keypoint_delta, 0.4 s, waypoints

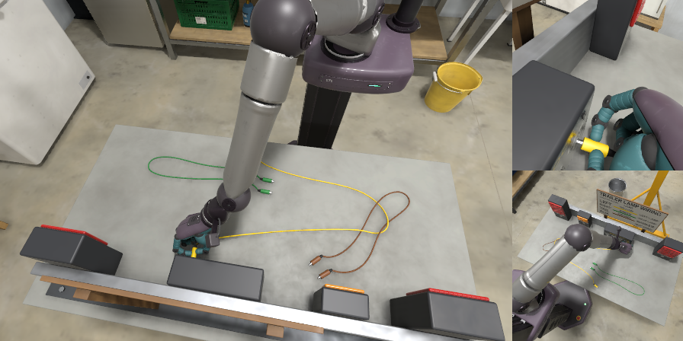R -191 743 165, -4 91 -41, -99 0 11, 2, tips 17 34 107, 23 55 110, 6 45 63, -10 43 56, -22 42 51. Base. Camera 772, -3 87 49, 100 3 0

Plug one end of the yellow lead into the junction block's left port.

R503499495496500501505500500t503513493i498484488m500500501r499501500l501500500 B501500500
